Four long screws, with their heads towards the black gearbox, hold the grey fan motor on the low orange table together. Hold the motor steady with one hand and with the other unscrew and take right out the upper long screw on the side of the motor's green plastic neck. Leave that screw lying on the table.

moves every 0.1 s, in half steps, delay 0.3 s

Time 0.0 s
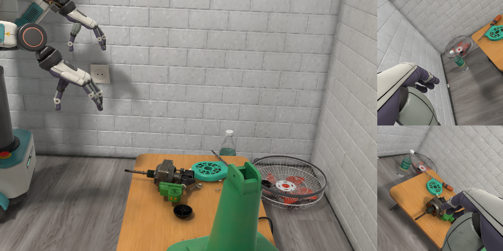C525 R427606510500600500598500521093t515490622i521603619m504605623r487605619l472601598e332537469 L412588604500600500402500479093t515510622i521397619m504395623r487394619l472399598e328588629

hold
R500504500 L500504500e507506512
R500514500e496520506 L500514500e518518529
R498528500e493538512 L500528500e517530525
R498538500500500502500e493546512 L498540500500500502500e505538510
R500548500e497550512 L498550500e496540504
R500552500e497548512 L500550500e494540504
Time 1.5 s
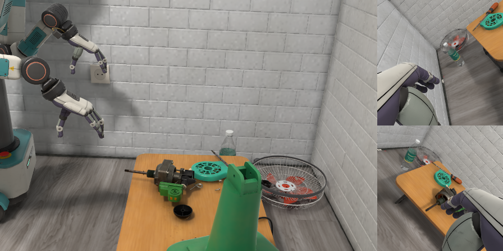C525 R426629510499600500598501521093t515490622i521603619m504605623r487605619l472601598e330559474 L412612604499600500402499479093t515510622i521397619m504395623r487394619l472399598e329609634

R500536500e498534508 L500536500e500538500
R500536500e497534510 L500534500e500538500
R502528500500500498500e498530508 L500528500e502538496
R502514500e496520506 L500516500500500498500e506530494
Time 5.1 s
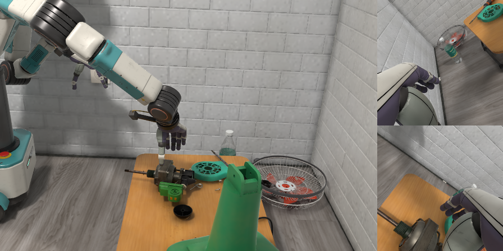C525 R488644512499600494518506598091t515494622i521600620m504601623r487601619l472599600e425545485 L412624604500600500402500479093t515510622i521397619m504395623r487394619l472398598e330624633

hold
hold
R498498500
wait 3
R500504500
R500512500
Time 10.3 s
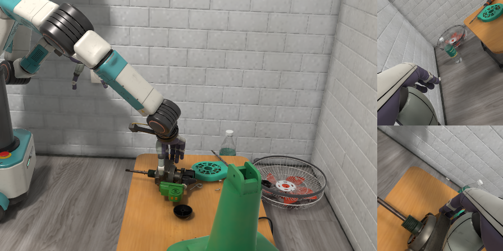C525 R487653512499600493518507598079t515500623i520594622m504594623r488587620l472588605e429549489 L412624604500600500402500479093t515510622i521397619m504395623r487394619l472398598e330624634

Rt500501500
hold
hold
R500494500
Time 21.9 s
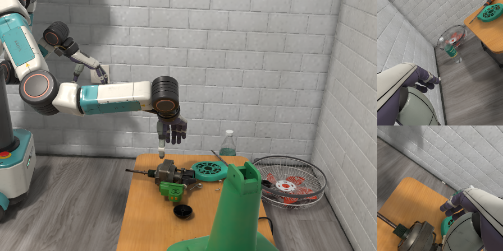C525 R488640512498600493518507598090t515495622i521599620m504600623r488600620l472598600e409592494 L412624604500600500402500479093t515510622i521397619m504395623r487394619l472399598e330624634

R500536500
R500526500
R500516500
R500508500
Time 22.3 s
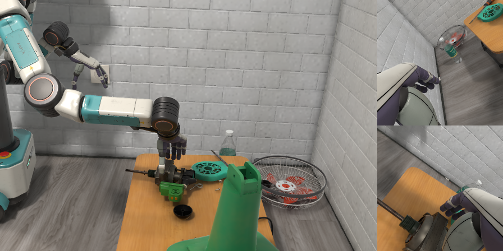C525 R488653512498600493518507598090t515495622i521599620m504600623r488600620l472598600e409595498 L412624604500600500402500479093t515510622i521397619m504395623r487394619l472399598e330624634

R500504500
R500500500
hold
hold
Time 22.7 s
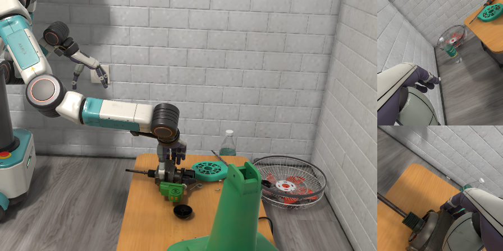C525 R488656512498600493518507598090t515495622i521599620m504600623r488600620l472598600e410596499 L412624604500600500402500479093t515510622i521397619m504395623r487394619l472399598e330624634

hold
Rt500504500i500483503m500497500r500498500l500498501
Rt500505500i500481503m500495500r500496500l500496502
Rt500505500i500488502
Rt500505500i500494501m500495500r500496500l500496502
Rt500501500m500495500r500496500l500496502
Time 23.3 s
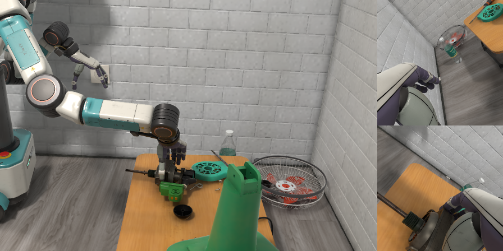C525 R488656512499600493518507598084t515497622i521593622m504599623r488599620l472597601e410596499 L412624604500600500402500479093t515510622i521397619m504395623r487394619l472398598e330624634

Rm500495500l500496502
Rt500499500i500496501m500495500r500496500l500496501
Rm500495500r500496500l501496501
Ri500496501m500495500
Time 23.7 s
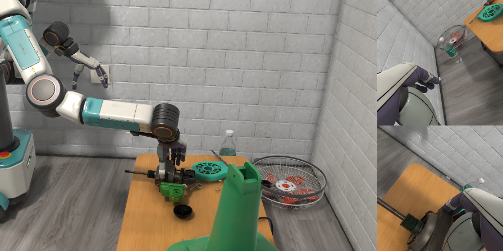C525 R488656512499600493518507598078t515499622i521590622m504593623r488594620l472591603e410596499 L412624604500600500402500479093t515510622i521397619m504395623r487394619l472399598e330624634

Rt501517501i499489501m500497500r500495500l500497501
Rt502536497i499479500m500493499r500494500
Rt504553490i499470499m500487499
Rt504550489m500486498
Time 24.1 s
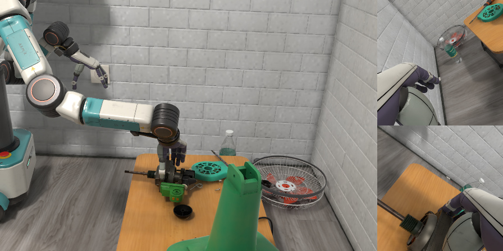C525 R489656512499600493518507598077t515498622i522590623m504589623r488590620l472587605e410596499 L412624604500600500402500479093t515510622i521397619m504395623r487394619l472398598e330624634

Rt504550488i499468498m501483498r500497500l500498501
Rr500497500
hold
hold
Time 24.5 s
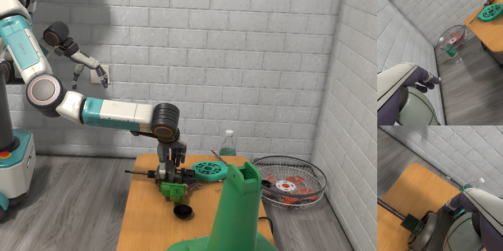C525 R489656512498600493518507598073t514502623i522590623m504590623r488584620l472585606e410596499 L412624604500600500402500479093t515510622i521397619m504395623r487394619l472398598e330624634

R500498498
R500494498
R498488500502502500500
R498482502502504498500
R498478508502510498500
R497476516500518498500t506550487m499482498
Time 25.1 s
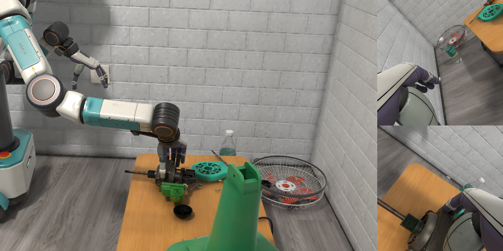C525 R488656512498600492518508598072t514502623i522590623m505590623r488582620l472583606e410596499 L412624604500600500402500479093t515510622i521397619m504395623r487394619l472399598e330624634

R495482524500524498500
R493480528500528500500
R490482530500530500500
R491486528500532498500
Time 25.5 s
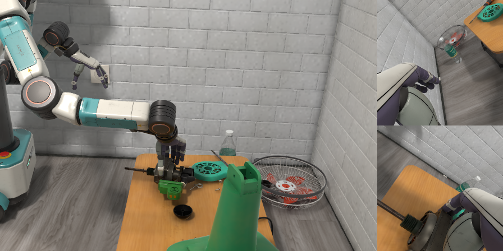C525 R487654514498600493528507596072t515502623i522589623m504589623r488582620l472583606e404598497 L412624604500600500402500479093t515510622i521397619m504395623r487394619l472398598e330624634

R491492528500532500500
R490490530500530500500t502550487
R490490530500530500500
R491490528500530500500
